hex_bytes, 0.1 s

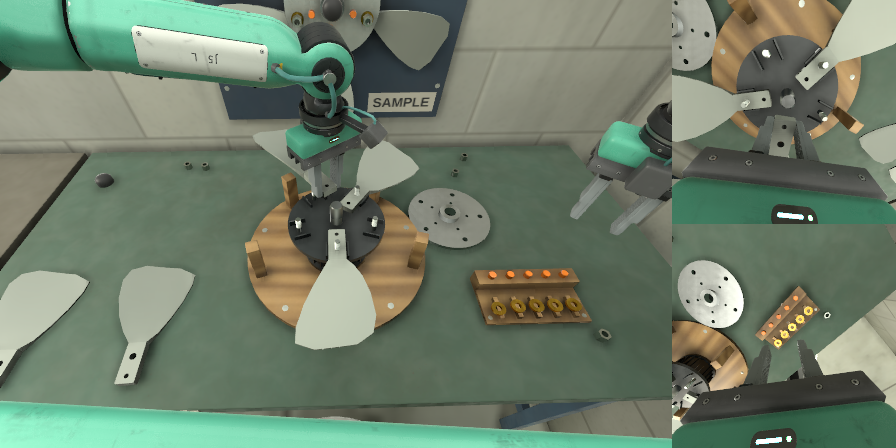R 369 325 285, -1 100 0, 81 0 -58, 40. L -18 374 404, 0 100 0, -79 0 -61, 30. Base. Head 3 50. Camera 532, 0 77 64, 100 0 0

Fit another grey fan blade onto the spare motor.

800800800800800800A3E7F780C800800800800FFF800800800800800
